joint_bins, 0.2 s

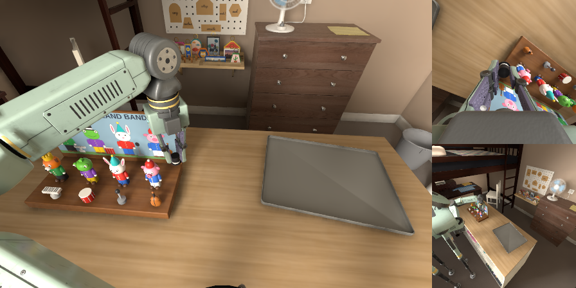R joints -81 106 71 114 67 100 -70, 608 146 975, 0 -1 -100, -54 84 0, 20. Torso joints 615. Base. Head 5 42. Camera 239 7 1352, 74 6 -67, 9 -100 0

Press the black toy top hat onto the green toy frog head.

114 131 132 108 131 131 157 33 129 128 128 128 128 128
